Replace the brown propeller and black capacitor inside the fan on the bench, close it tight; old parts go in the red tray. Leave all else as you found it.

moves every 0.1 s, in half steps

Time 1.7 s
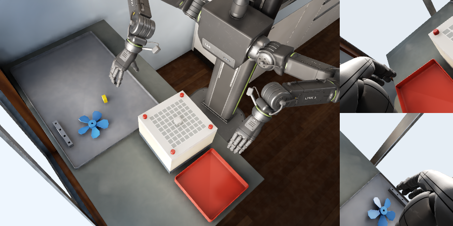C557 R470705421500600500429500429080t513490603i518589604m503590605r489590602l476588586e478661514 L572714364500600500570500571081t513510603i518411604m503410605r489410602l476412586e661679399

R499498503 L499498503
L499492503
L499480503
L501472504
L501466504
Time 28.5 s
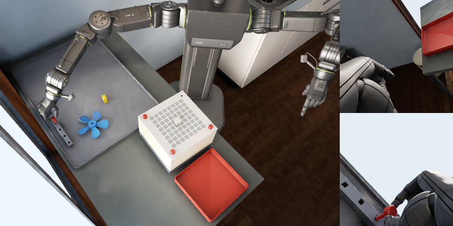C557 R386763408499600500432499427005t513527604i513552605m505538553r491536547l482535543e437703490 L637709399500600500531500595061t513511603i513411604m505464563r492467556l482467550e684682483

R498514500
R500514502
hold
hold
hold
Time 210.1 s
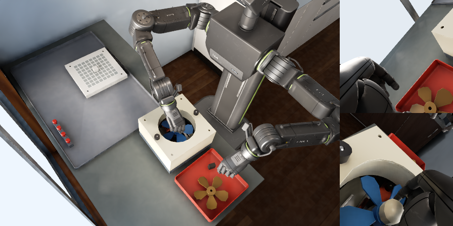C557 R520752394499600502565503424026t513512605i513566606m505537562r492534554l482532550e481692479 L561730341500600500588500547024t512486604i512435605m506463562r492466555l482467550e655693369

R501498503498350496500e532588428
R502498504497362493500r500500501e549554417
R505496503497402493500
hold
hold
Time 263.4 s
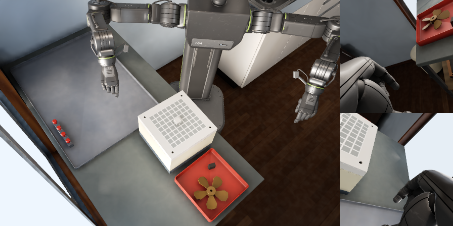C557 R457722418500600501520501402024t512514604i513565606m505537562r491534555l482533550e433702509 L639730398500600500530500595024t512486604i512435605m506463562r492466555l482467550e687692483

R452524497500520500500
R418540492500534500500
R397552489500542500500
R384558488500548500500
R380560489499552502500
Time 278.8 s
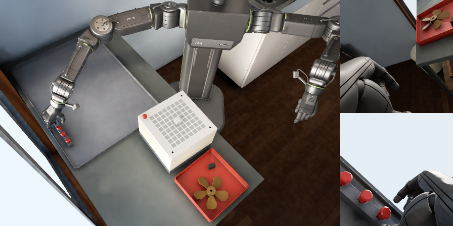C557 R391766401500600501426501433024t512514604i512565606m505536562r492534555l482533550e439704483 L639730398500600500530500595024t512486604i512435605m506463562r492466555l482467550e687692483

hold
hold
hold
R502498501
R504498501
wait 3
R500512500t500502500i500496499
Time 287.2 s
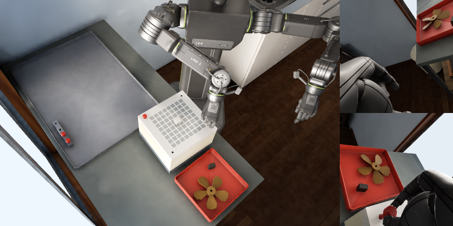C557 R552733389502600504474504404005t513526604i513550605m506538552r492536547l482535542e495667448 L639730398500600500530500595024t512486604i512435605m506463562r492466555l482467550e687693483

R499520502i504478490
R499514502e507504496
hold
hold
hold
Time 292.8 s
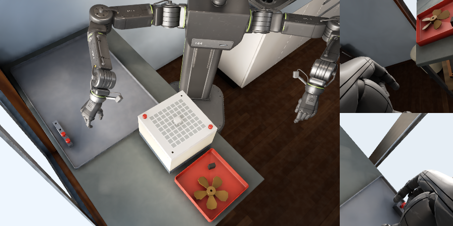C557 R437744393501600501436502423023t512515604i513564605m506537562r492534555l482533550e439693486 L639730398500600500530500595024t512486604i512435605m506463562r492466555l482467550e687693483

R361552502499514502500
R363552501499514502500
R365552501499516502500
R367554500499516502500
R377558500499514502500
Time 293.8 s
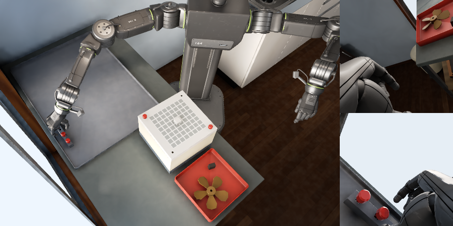C557 R397765393500600501426501433023t512515604i513565605m506537562r492534555l482533550e442704478 L639730398500600500530500595024t512486604i512435605m506463562r492466555l482467550e687692483

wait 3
R500498502
R500500502t500502500i500498500
R502512500t500508500i500492500
R505526497t500511500i500488500
R505524497t500511500i500488500
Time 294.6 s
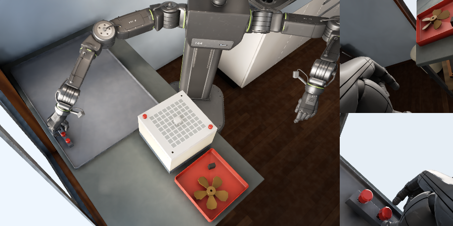C557 R397767393500600501426501433013t512521604i513557605m506537562r492534555l482533550e442705477 L639730398500600500530500595024t512486604i512435605m506463562r492466555l482467550e687692483

R504516499t500506500i500495500
Rt501504499i501495499m500500499r500500499l500500499
Rt501509497i502490496m500500497r500500498l500500498
Rt501513496i502486495r500500497
Rm500500497l500500498
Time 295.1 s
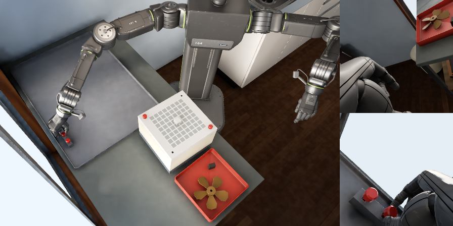C557 R398769393500600501425501433005t513526604i513551605m506537560r492534554l482533549e442706476 L639730398500600500530500595024t512486604i512435605m506463562r492466555l482467550e687692483

Rt501514496i502487496m500500497r500500498l501500498
Rr500500498
Rt502514495m500500497r500500498l500500498
R500494502
R500470502i502487495m500500498r500500498l500500498e499482502 Le500498500
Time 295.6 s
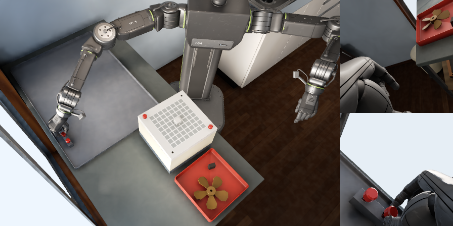C557 R398769392500600501425501433005t512527604i513551605m506537556r492534551l482533546e442706476 L639730398500600500530500595024t512486604i512435605m506463562r492466555l482467550e687692483

R503444503t502513496m500500498r500500498
R520424508498492500500
R542420515500482500500m500501498r500501498l500501499
R573428522500470500500
R595438529500460500500
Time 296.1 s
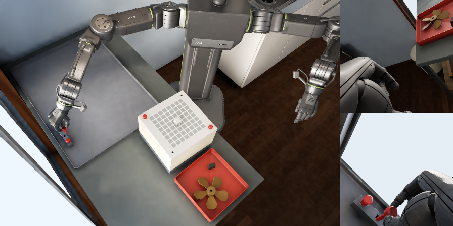C557 R403757394500600500431500428005t513526604i513551605m506538553r492534548l482534544e439700483 L639730398500600500530500595024t512486604i512435605m506463562r492466555l482467550e687692483

R612446533500454500500
R619448534500450500500r499501499l500501499
R621450535500450498500
R621450535501450498500
R623450535501450498500
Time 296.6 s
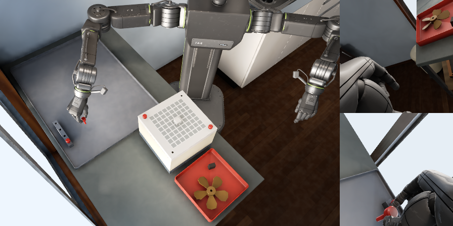C557 R425747400499600500457500410005t513526604i513551605m506538553r491535547l482535543e435700497 L639730398500600500530500595024t512486604i512435605m506463562r492466555l482467550e687692483

R623450535501448498500
R623452535502448500500
R622452537501448498500
R621452535500448498500
R621452535500448498500
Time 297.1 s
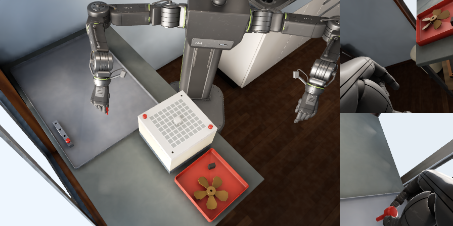C557 R449737406499600500490500400005t513526604i513551605m506538553r491535547l482535543e434701502 L639730398500600500530500595024t512486604i512435605m506463562r492466555l482467550e687692483

R621452535501450498500
R621452535502450500500e504480491
R621452535502450500500e505474485
R619454534501448498500
R610460532501448498500
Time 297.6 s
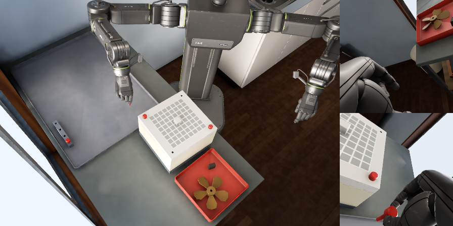C557 R473728413499600500524500403005t513526604i513551605m506538553r491535547l482535543e434698501 L639730398500600500530500595024t512486604i512435605m506463562r492466555l482467550e687692483

R604466531501448498500
R608472532501450498500
R621474535500452498500
R630480538501452498500e518466453
R630486538501450498500e521460450
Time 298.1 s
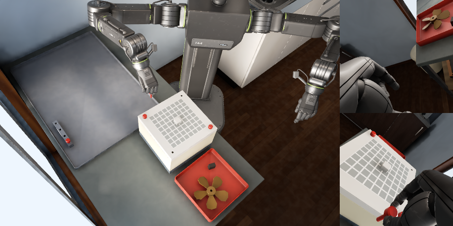C557 R493722418499600500552500415005t513526604i513551605m506538553r491535547l482535543e436693495 L639730398500600500530500595024t512486604i512435605m506463562r492466555l482467550e687692483

R627492536501450498500
R623496535501450498500
R611500534500452498500
R597508531500454498500
R571524523500468498500
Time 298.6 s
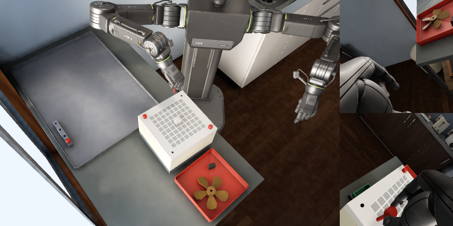C557 R518721425499600500579501439005t513526604i513551605m506538553r491535547l482535543e441686484 L639730398500600500530500595024t512486604i512435605m506463562r492466555l482467550e687692483

R549538515
R525536511501492498500
hold
hold
hold
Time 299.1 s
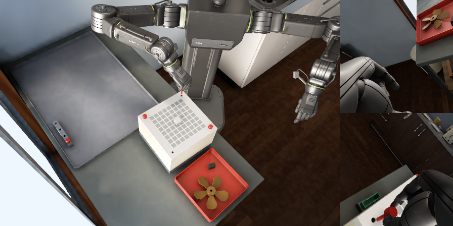C557 R525727427500600501584500446005t513526604i513551605m506538553r491535547l482535543e443687480 L639730398500600500530500595024t512486604i512435605m506463562r492466555l482467550e687692483

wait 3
R500500500
hold
R502500501
hold
R500498502
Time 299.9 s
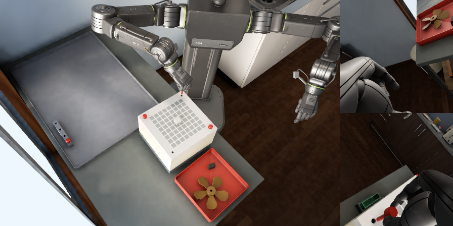C557 R525727427500600501584500446005t513526604i513551605m506538553r491535547l482535543e443687480 L639730398500600500530500595024t512486604i512435605m506463562r492466555l482467550e687692483

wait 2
R497504507
R496510511500500498500
R498514511
R499512504e499500502
R500512498
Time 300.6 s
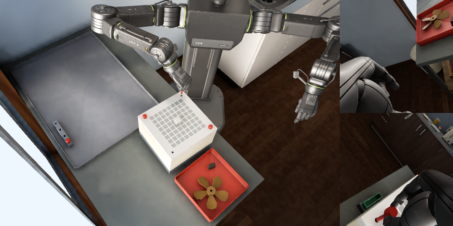C557 R525729428501600500584499446005t513526604i513551605m506538553r491535547l482535543e442688481 L639730398500600500530500595024t512486604i512435605m506463562r492466555l482467550e687692483

R501510496
R501510498
R500510502
hold
hold
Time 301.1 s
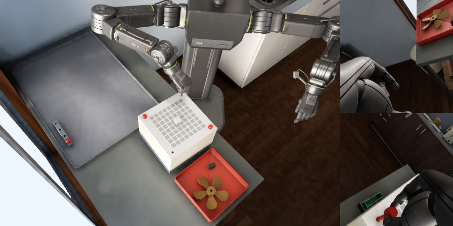C557 R525731427501600501584499446005t513526604i513551605m506538553r491535547l482535543e443688480 L639730398500600500530500595024t512486604i512435605m506463562r492466555l482467550e687692483

R499502502
hold
hold
Rt500514495r500501500
R499502502t501520492i503481492
R499508502t502522491i504480491
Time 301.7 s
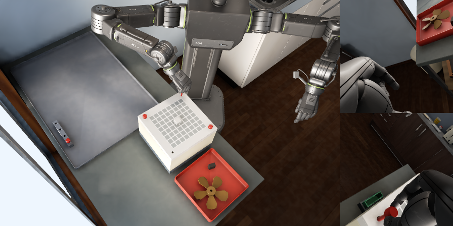C557 R525731427501600501584499446005t512527604i513551605m506538553r491536547l482535543e443688480 L639730398500600500530500595024t512486604i512435605m506463562r492466555l482467550e687692483

R499514502i504479491
R500518502
R500520502
R500520502t504521492
R499516502
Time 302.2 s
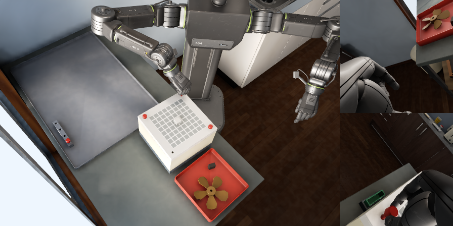C557 R525734427501600501584499446004t511527604i513551605m506538553r491536547l482535543e442689480 L639730398500600500530500595024t512486604i512435605m506463562r492466555l482467550e687692483

R499510502
R499506502
hold
hold
hold
R499500502t502511496i502489496
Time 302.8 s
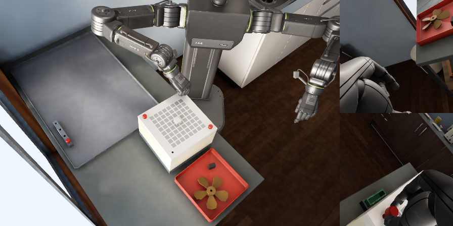C557 R525736427501600500584499446005t512527604i513551605m506538553r491536547l482535543e442689480 L639730398500600500530500595024t512486604i512435605m506463562r492466555l482467550e687692483

R499496502t500501500i500499500
R499492502t500499500i500501500
R499486502t500499500i500501500
R499480502t500498500i500502500
R497474503t500498500i500502500
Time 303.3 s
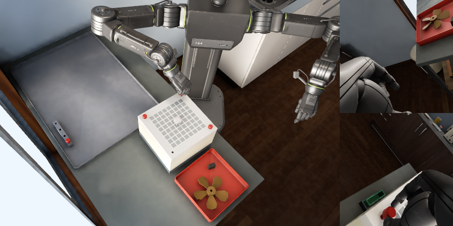C557 R525734427501600501584500446009t512524604i513554605m506538553r491536547l482535543e442689480 L639730398500600500530500595024t512486604i512435605m506463562r492466555l482467550e687692483

R486476509t501493500i500507500m500499503r500499503l500498502
R475482516m500498506l500499502
R470492519m499498506r500499506l501498505
R475500516m499500505r500499504l500500503
R484510510m500501504r500500503l500500502
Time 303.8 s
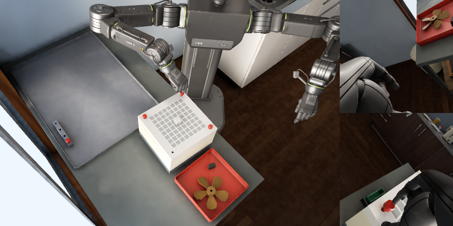C557 R521731430501600500584499446018t513518604i513561606m505536560r491534553l482533547e440690484 L639730398500600500530500595024t512486604i512435605m506463562r492466555l482467550e687692483

R493516506m500500502r500500502l500500501
R497520503m500500502l501500501
R499524502l501500501
R496530501r500500501l500500501
R498532500i499501500l500500501
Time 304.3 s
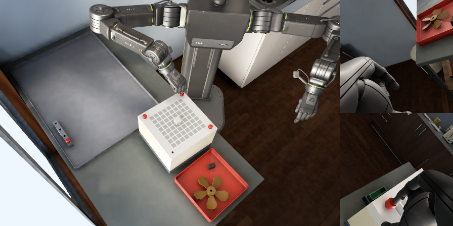C557 R520734430502600500584499446018t513518604i513561605m505536562r491534555l482533549e439692485 L639730398500600500530500595024t512486604i512435605m506463562r492466555l482467550e687692483

R498524500r500499501
R499516502e501498498
Re500494500
Ri500501501
hold
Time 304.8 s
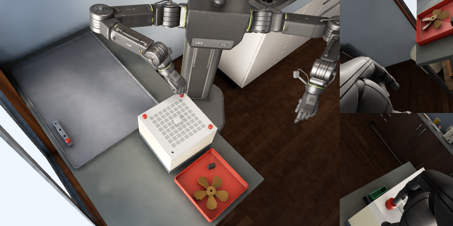C557 R520736430502600500584498446018t513518604i512561605m505536562r491534556l482533549e439692486 L639730398500600500530500595024t512486604i512435605m506463562r492466555l482467550e687692483

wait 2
R499502502t500496501i500506501
R499494502
R499482502t500497500i500507501
R498470500500502502500
R483468496500508502500i500501500
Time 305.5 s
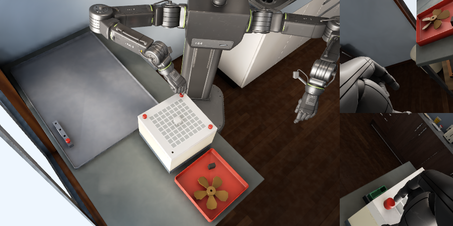C557 R520734430501600500584499445025t512514604i513567606m505536562r491534556l482533549e439691486 L639730398500600500530500595024t512486604i512435605m506463562r492466555l482467550e687692483

R463474490500518500500i500498499
R433484477500530500500
R410492467500540500500
R394496461500546500500i500499500
R388500458500550502500
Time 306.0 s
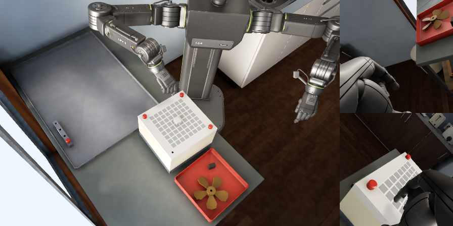C557 R507731425501600500572499430024t512514604i513565605m505536562r491534556l482533549e437694492 L639730398500600500530500595024t512486604i512435605m506463562r492466555l482467550e687692483

R379504456499550502500
R374508453499548502500
R383514457499548502500
R397516462500548502500
R404522465500550502500
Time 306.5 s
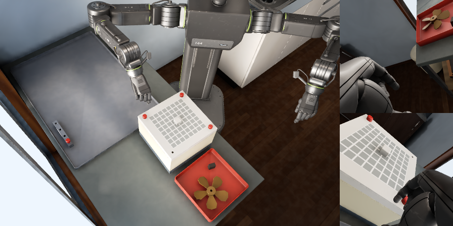C557 R484732416501600500545500411024t512514604i513564605m505536562r491534556l482533549e434699500 L639730398500600500530500595024t512486604i512435605m506463562r492466555l482467550e687692483

R404526465500552502500
R399532462499552502500
R394534461499552502500
R390536460499550502500e503498497
R390536460500550502500
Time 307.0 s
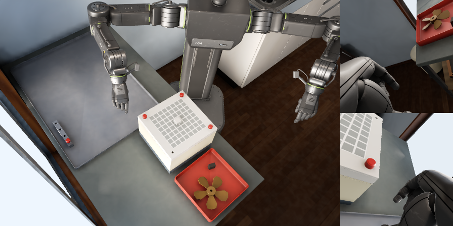C557 R464738409501600500511500401024t512514604i513564605m505536562r491534556l482533549e434701501 L639730398500600500530500595024t512486604i512435605m506463562r492466555l482467550e687692483

R390536458500550502500
R390536458500550502500
R390538458499552502500
R390538458499552502500
R390536458499552502500
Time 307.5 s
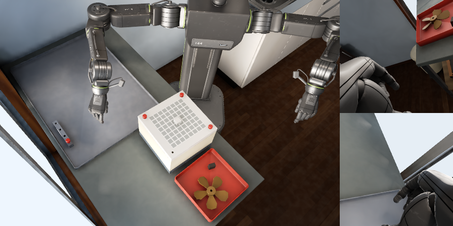C557 R442746400501600501477501403024t512514604i513564605m505536562r491533556l482533549e435700497 L639730398500600500530500595024t512486604i512435605m506463562r492466555l482467550e687693483

R390536458499550502500
R390536458499550502500
R390536458499550502500
R392536457499550502500e529492421
R394536459499550502500e535498412
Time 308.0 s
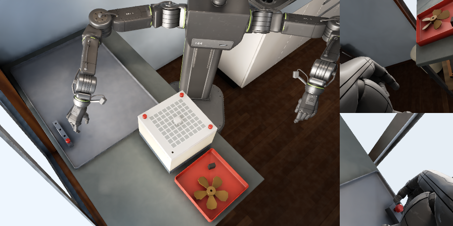C557 R420754392501600501445501416024t512514604i513564605m505536562r491533556l482533549e438699486 L639730398500600500530500595024t512486604i512435605m506463562r492466555l482467550e687693483

R403536463499548504500
R419538468499542504500
R444546478499528504500
R466552485499516502500
R484542493
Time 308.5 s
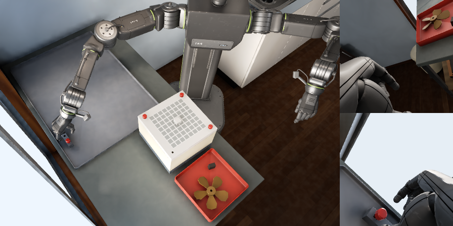C557 R405762386500600501426501433024t512514604i513564605m505536562r491533556l482533549e445702472 L639730398500600500530500595024t512486604i512435605m506463562r492466555l482467550e687693483

R493526497
hold
hold
hold
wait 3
R503496503
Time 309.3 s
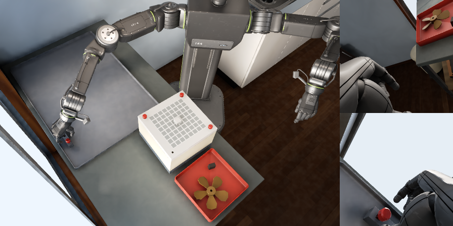C557 R404766385500600500425500433024t512514604i513564605m505536562r491533556l482533549e446704470 L639730398500600500530500595024t512486604i512435605m506463562r492466555l482467550e687693483

hold
hold
hold
hold
R502514500t500505500i500495500l501499501
R502526500t500511500i500489500
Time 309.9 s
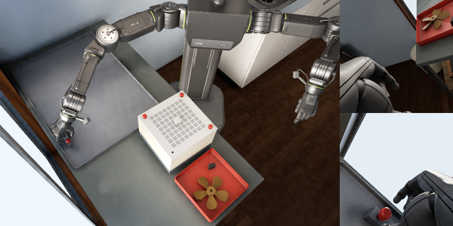C557 R404766385500600500425500433020t512516604i513562605m505536562r491533556l482533550e446704471 L639730398500600500530500595024t512486604i512435605m506463562r492466555l482467550e687693483

R502526500t500511500i500488500
R502516500t500510500i500489500
Ri500495500
Rt500499500
Rt501504498i501493497m500500499r500500499l500500499
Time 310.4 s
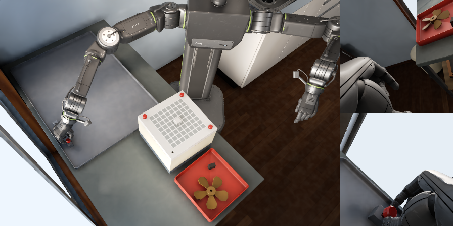C557 R404769385500600500425500433007t512525605i513552606m505536562r492533556l482532550e446706469 L639730398500600500530500595024t512486604i512435605m506463562r492466555l482467550e687693483

Rt501510496i502488495m500500497r500500497l500500498
Rt501514495i502487495
Rm500500497l501500498
Rt502514496m500500497r500500498l501501498
R501494504i502487496r500500498
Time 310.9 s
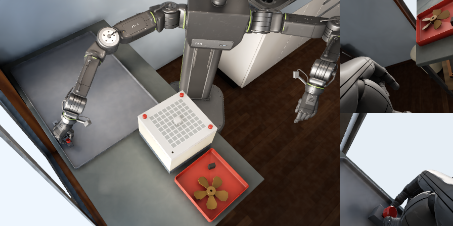C557 R404769385500600500425500433005t512525604i513550605m505537558r492533553l483533547e446706469 L639730398500600500530500595024t512486604i512435605m506463562r492466555l482467550e687693483

R500468502m500500497r500500498l500500498
R506438501500498500500
R534416494500492500500t501513496m500500497r500500498l500500498
R565412489500482500500
R599420483500474500500e491454516
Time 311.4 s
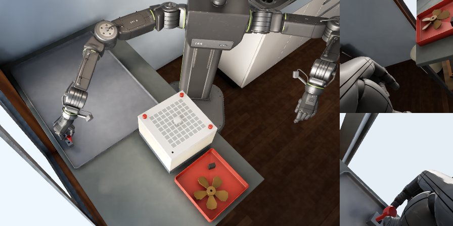C557 R410757383500600500429500429005t513526604i513551605m505537554r492533550l482533544e445701472 L639730398500600500530500595024t512486604i512435605m506463562r492466555l482467550e687693483

R622430476500466500500m500501498r500501498l500501499
R636438475500464500500
R642442473501462498500
R643442471500462498500
R645442470501460498500e520468479
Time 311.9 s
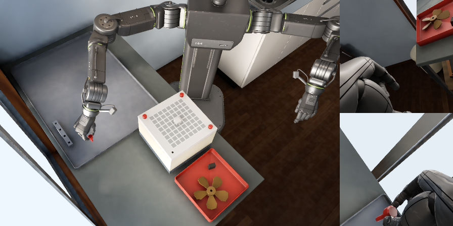C557 R436745378499600500448500414006t513526604i513551605m505538553r492534548l482534544e445694474 L639730398500600500530500595024t512486604i512435605m506463562r492466555l482467550e687693483

R645442470500460498500
R646442472500460500500
R644442473500462500500
R644442473500462500500
R643442471501460498500e545470457
